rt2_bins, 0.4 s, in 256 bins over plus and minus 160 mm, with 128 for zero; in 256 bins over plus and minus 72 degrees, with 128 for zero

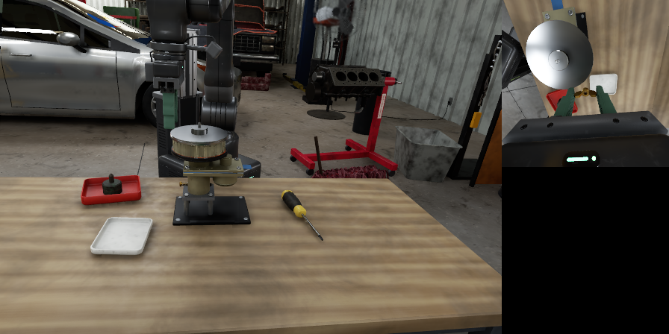R 306 -404 243, 0 0 -100, 70 -72 0, 39. Base. Camera 863 -846 439, -56 73 -39, 77 63 7

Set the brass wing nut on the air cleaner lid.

0 133 165 156 128 128 192 189 128 128 128
